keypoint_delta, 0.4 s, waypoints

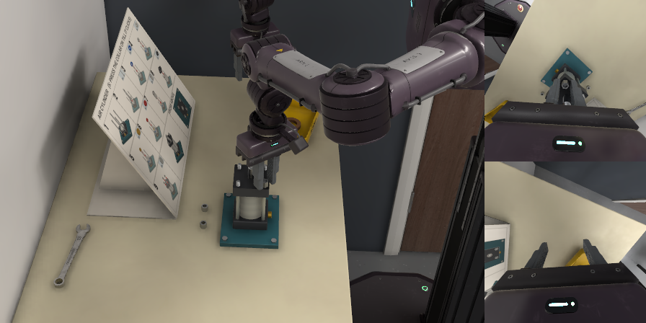R 47 1062 1589, 0 100 0, 92 0 38, 70. L 62 1000 1119, 0 100 0, -84 0 -55, 20. Base. Camera 1995, 1 65 76, 100 -2 0

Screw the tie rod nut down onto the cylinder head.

R500499500 L499500500525501504477501495 B500500500
